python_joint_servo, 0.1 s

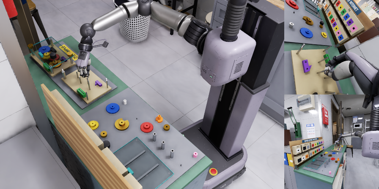R joints 117 69 51 74 -48 -53 -52, 542 -361 88, 0 0 -100, 75 66 0, 4, tips 13 30 104, 21 46 106, 6 47 105, -8 36 47. Torso joints 656. Base. Camera 845 648 1054, -35 -58 -74, -85 52 0
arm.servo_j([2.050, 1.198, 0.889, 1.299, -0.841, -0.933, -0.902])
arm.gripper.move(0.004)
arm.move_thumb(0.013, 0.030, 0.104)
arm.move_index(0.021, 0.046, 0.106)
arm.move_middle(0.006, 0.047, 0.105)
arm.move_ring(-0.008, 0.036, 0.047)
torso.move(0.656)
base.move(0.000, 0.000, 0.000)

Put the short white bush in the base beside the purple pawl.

arm.servo_j([2.036, 1.197, 0.888, 1.288, -0.832, -0.927, -0.923])
arm.gripper.move(0.000)
arm.move_thumb(0.014, 0.039, 0.101)
arm.move_index(0.019, 0.041, 0.104)
arm.move_middle(0.005, 0.042, 0.103)
